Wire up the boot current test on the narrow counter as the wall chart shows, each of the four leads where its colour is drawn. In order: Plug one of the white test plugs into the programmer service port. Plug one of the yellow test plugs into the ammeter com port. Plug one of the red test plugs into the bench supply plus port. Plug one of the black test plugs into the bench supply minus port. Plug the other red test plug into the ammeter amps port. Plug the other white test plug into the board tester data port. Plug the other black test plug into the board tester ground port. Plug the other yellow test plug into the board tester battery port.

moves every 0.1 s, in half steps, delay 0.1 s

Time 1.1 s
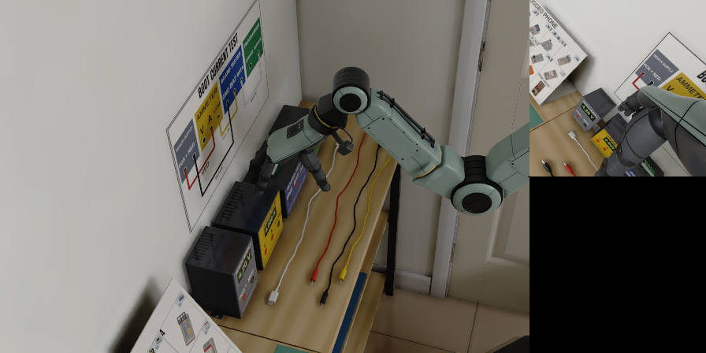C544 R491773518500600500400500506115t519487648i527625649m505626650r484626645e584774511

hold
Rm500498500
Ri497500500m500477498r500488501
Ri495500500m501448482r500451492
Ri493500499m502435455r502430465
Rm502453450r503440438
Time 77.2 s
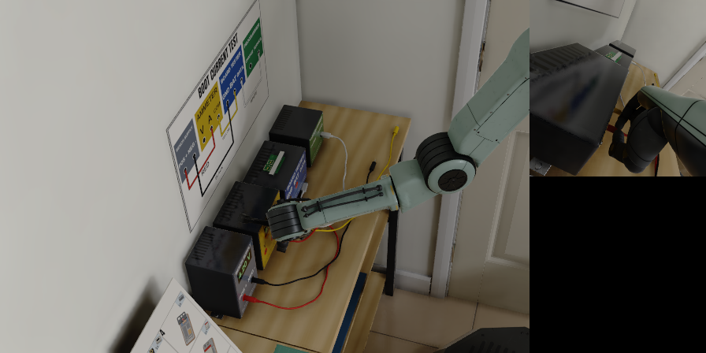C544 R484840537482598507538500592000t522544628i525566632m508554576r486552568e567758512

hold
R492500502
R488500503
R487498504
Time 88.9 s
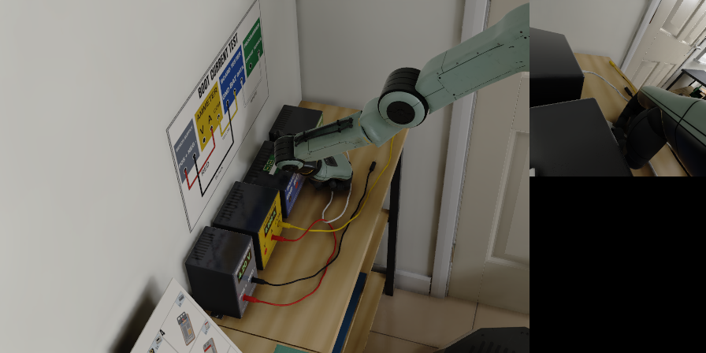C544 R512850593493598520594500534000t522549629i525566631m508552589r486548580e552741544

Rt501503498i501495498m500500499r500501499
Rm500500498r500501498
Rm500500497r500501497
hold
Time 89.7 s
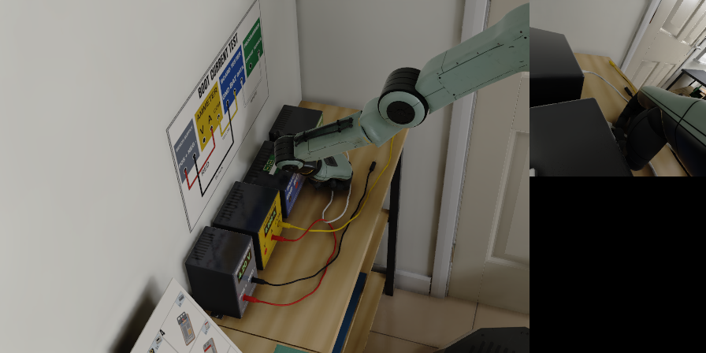C544 R512850593493598520594500534000t522547628i525567630m508552587r486549577e551741544

Rt500494501
Ri500502500
hold
hold
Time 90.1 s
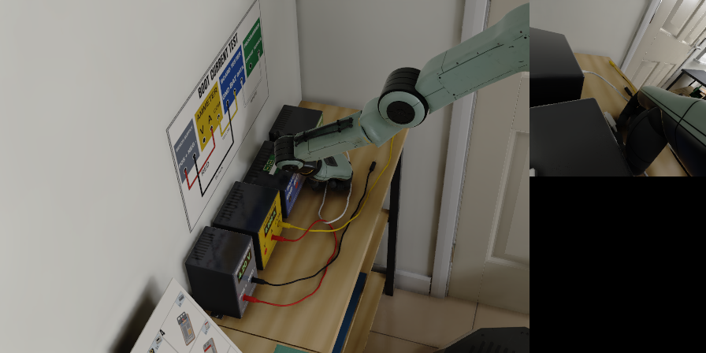C544 R512850593493598520594500534004t522540629i524574630m508552590r486548580e551741544

R499500503504500503500
R500500504508500503500
R503500505511500504500
R500500504511500504500
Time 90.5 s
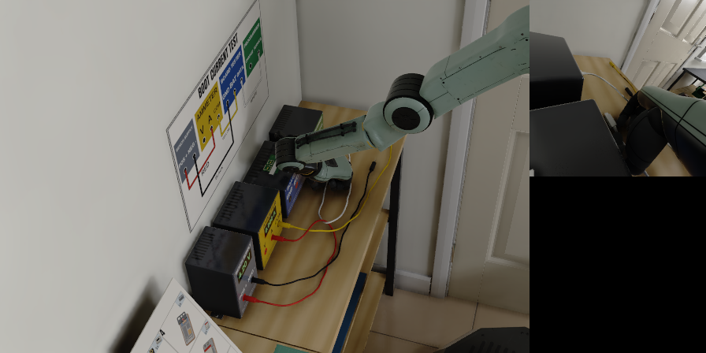C544 R512850594491597525594500534004t522540629i524574631m508552590r486548580e555746542

R501502502
hold
hold
hold
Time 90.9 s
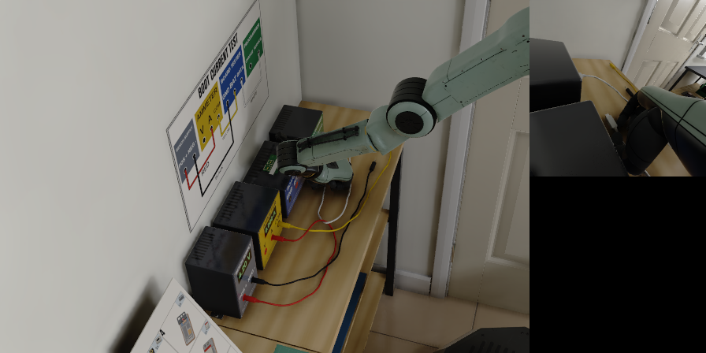C544 R512850595490596527594500534004t522540629i524574631m508552590r486548580e555746542

R502500504
R505500506
hold
hold
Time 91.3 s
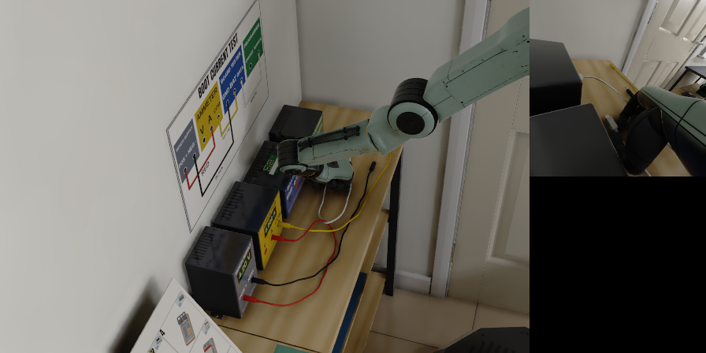C544 R513850596490596527594500534004t522540629i524574631m508552590r486548580e556747542

hold
Rt500505500i500497500
Rt500506500i500495500
hold
Rt500504500i500499500
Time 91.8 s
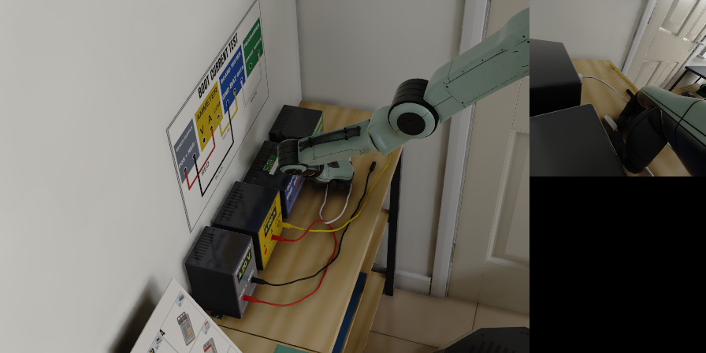C544 R513850596490596527594500534000t522543629i524571631m508552590r486548580e557747542

Ri500501500
R500502500t500503500
Rt500504500
R501504502t500504500
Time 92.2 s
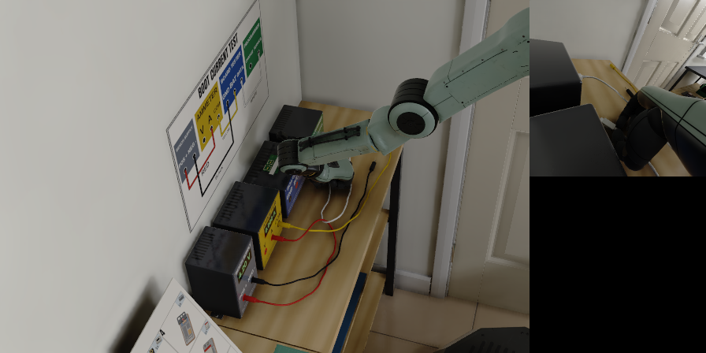C544 R513850596490596527594500534000t522547629i524571631m508552590r486548580e556746542

Rt500504500
R503502501t501503498i501495498
Rt502511493i503487493m500500497r500501497
Rt501509494i502488494m500499496r500500496
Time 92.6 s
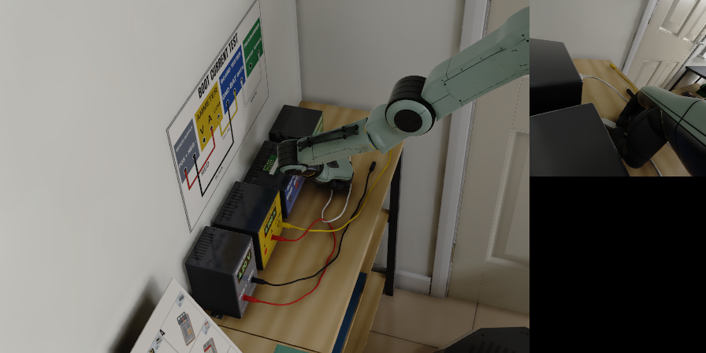C544 R512850596490596527594500534000t523550629i524571631m508552590r486548580e555746543

Rt501507496i501492496
Ri501491496m500500496r500500497
Rt501508495m500500496r500500497
Rt501509495i502490495m500500496r500500497
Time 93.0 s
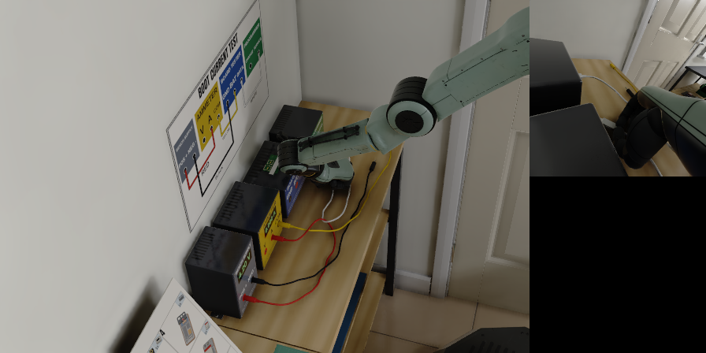C544 R513851596490596527594500534000t523550628i525569630m508552585r486548576e556746543

Rm500500496r500501497
Rm500500496r500501497
R500496500500498500500
R500488500500494500500m500501497r500501497
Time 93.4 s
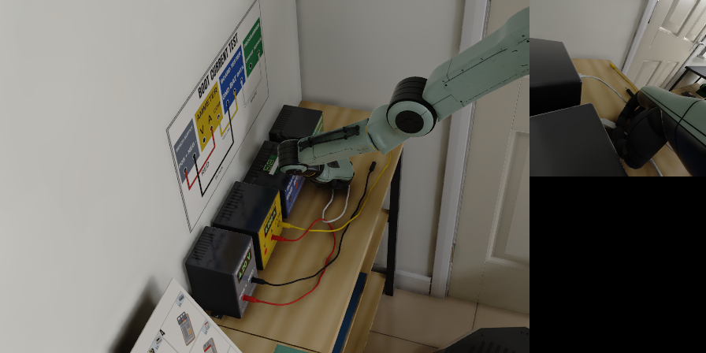C544 R513851596490596527594500534000t523550628i525569630m508552580r486549571e556746542

R502484499500492500500t501511494i501489494
R504482498500490500500t502513492i502487493r500501498
R504478498500486500500t502514492i503486493m500501499r500501499
R505476497500480500500t502514491i503486492m500501500
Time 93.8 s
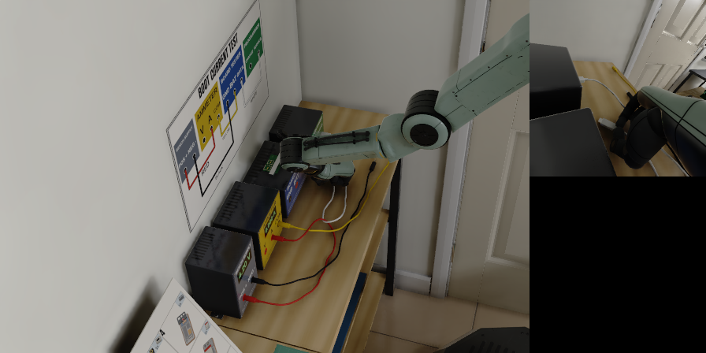C544 R513847595489596526592500539000t523550628i524568630m508553577r486550569e564754539

R508476494500474500500t502515491i502485492r500500501
R511478490499468498500t501516490i500485491m500500502
R510480489499464498500i500484491
R509486487499462498500t502517489i501484490
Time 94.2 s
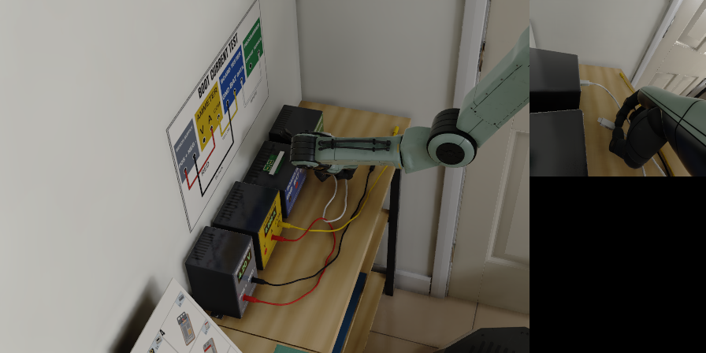C544 R514842594485596522583500556000t523550629i527568631m508554577r486551569e578763534

R508490489499462498500
R508492489499462498500t503519488i503483489
R508492489499464498500
R508496489500464500500
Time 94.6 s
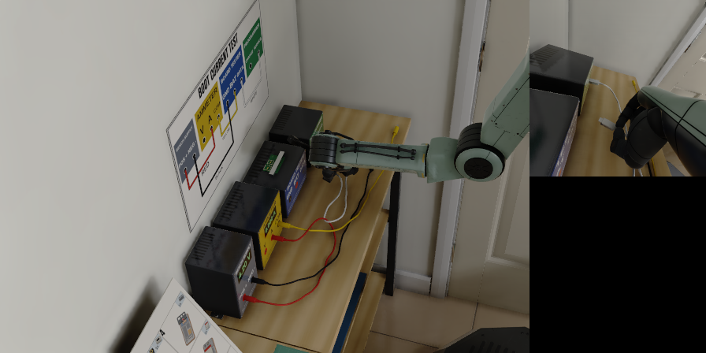C544 R516839591481597516563500578000t522550629i525567630m508554578r486551569e591769529

R509498491500464500500t504520487i504482488m500500499
R509498491499468498500i504481488r500501499
R505498493499474498500t504521486i504480487
R505498496500482500500m500500499
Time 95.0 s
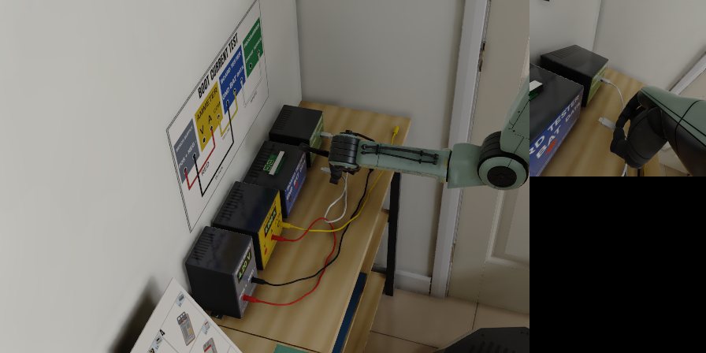C544 R518838589479597510540500592000t522550629i525567631m508554578r486551569e602772526

R504498498500490500500t503517489i503484490m500501498r500500499
Rt502513492i502488493m500501497r500501498
R500500500t502511493i502489494
Ri501489494r500500499
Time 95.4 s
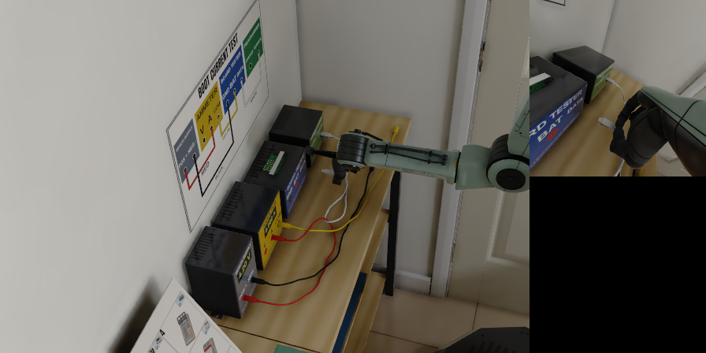C544 R519838588479597507531500595000t522550629i525568631m508554576r486552567e606773525

Rm500500501
hold
hold
R494502501495500498500
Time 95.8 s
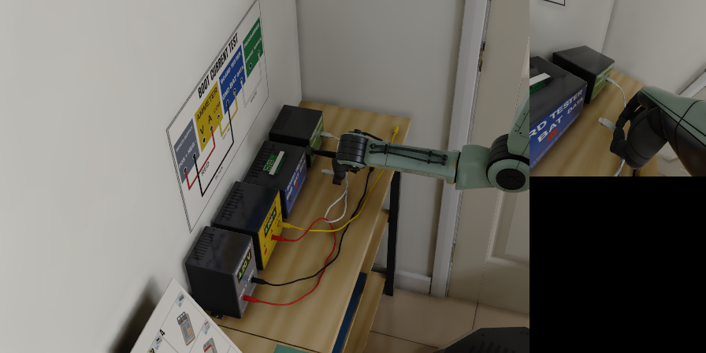C544 R518838588479597507532500595000t522550629i524567631m508555575r486552566e606773525

R490504503491504495500
R485504505487508491500t502512493r500500501
R478504504481508489500
R476504505481508489500t503514492i503487493
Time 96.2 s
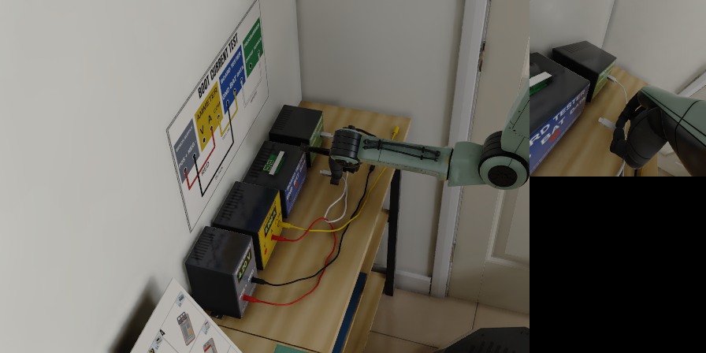C544 R517839588482598502535505594000t522550629i524567631m508555576r486552567e600772527

R477504507483508488500t503516490i503485491
R475502508489506492500t503515491
R475500508t502516490
R485498505497500499500
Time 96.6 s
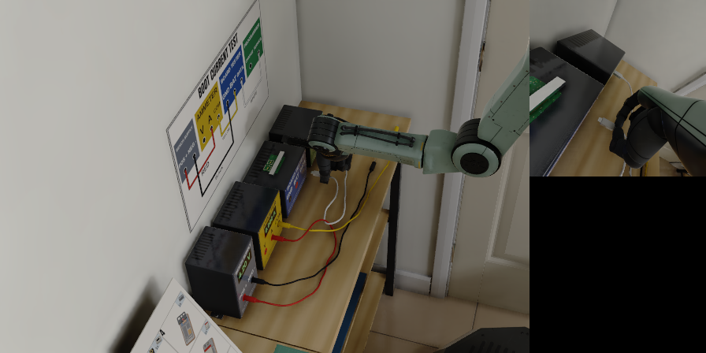C544 R511840589490599491541513590000t523550629i527567631m508555576r486552567e588767533

Rt501513492i500488493m500500499r500500499
Rt501511493i500489494
hold
Rm500500501
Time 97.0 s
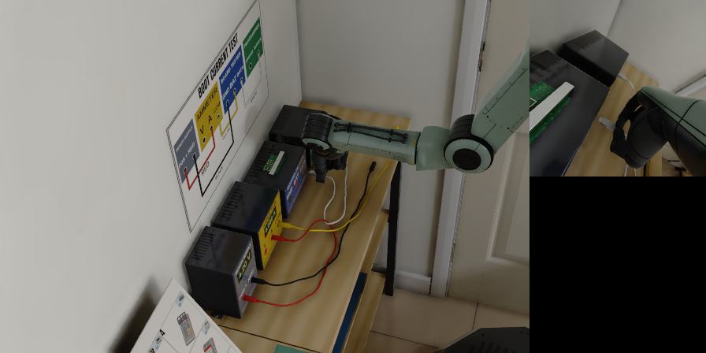C544 R509840590490599490541514590000t521550629i524567631m508555575r486552567e585766534

hold
R495500503501500497500
R487500504500500496500
R485500505
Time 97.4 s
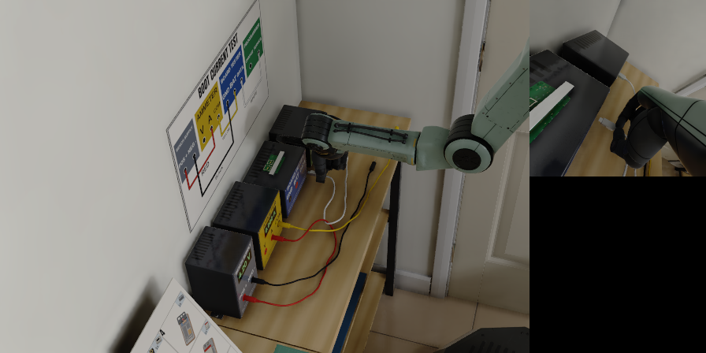C544 R509840590491599490541513590000t522550629i525567631m508555576r486552566e585766534

R489500505
R493500503
R492498502
R488498503500498500500
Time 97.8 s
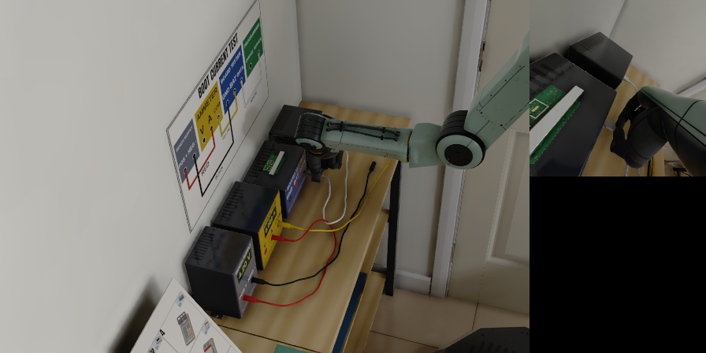C544 R507840591492599490541513590000t522550629i525567631m508555576r486552566e581764536

R484496503t502513492i502488493r500500501
R480496505t503515490i503485491
R478496506t504518489i504483490
R479496508t504520487i504481488
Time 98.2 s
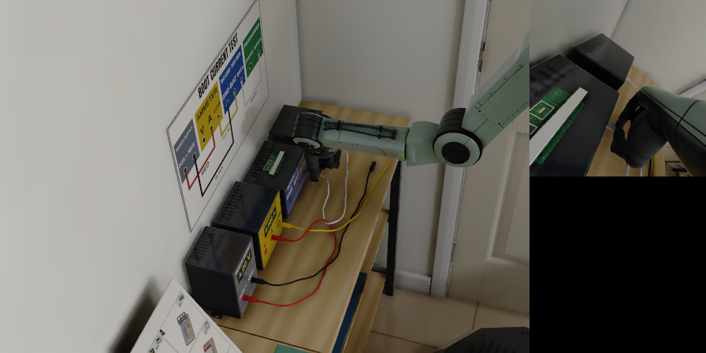C544 R505840591493599489541513590000t521550629i524568631m508555576r486552567e579763536

R485498505500500500500t505522485i505479486
Rt505523484i505477485
hold
hold
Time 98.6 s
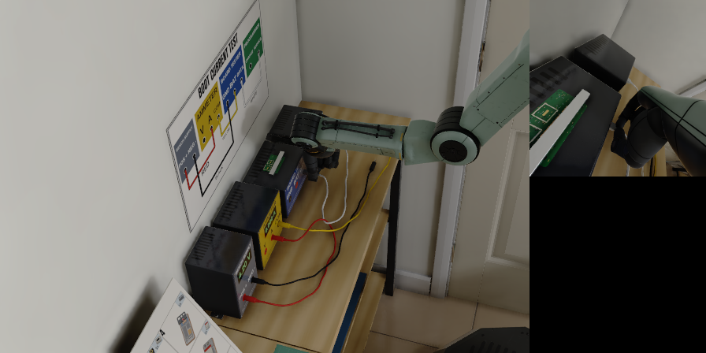C544 R505840591493599489541513590000t521551629i524568631m508555576r486552567e578763537

R492498502t504518487i504481487m500499502r500499501
R500500500t503503495i502494494m500498507r500498506
R502500499t501489499i499506498m500499509r500495509
Rt500485501i498509500r500497509
Rt500483502i498511501m499500507r500499507
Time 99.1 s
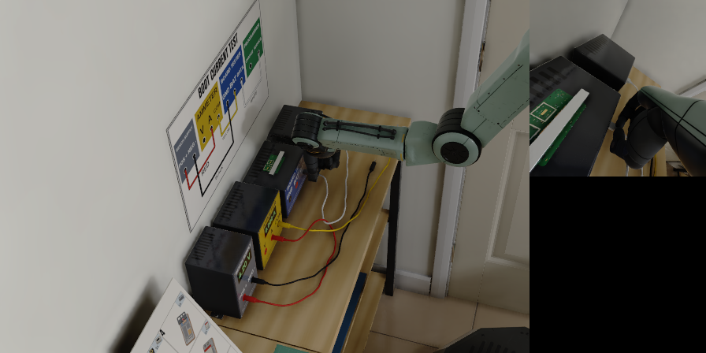C544 R505840591492599489541513590000t522549627i525568629m508553582r486549573e579763536

Rt500492500i499506501m499500503
Rt500498499i500501500m500500503
Rm500500502
Rt500501500
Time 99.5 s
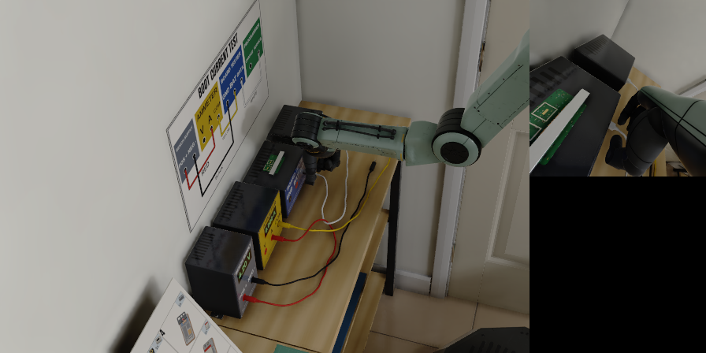C544 R505840591492599489541513591011t522535628i523578630m508553588r486548580e579763536

R509486496
R523468491
R546460485500502500500
R567464479500504500500
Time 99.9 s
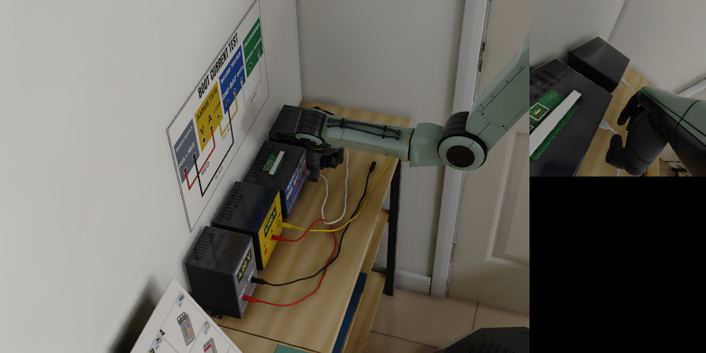C544 R508835590492599490541513590010t522536628i524577630m508553589r486548580e582765535

R567474481503514501500
R552486493504526500500
R537494502504534498500
R526500508504536498500
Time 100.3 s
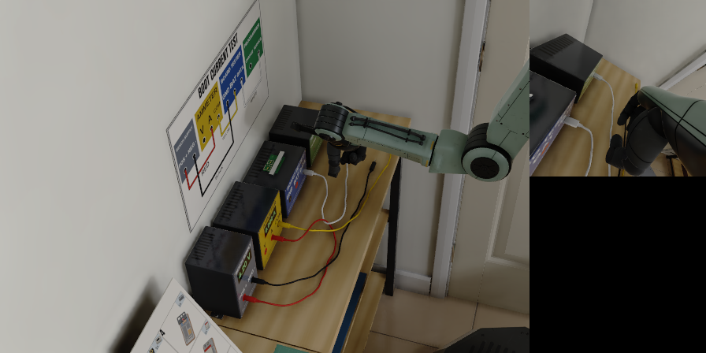C544 R521830587490599493553511584010t522536628i524577630m508553590r486548580e593770531

R520500508504536498500
R521500508504536498500
R522500509504534498500
R522502509505534497500
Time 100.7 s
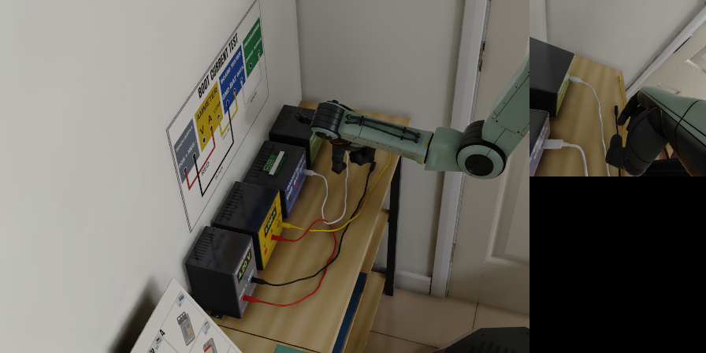C544 R526830589489599499574508567010t522536628i524577630m508553590r486548580e592769532

R520502510505534497500
R520504508504534498500
R520504508504536498500
R520506508504536498500
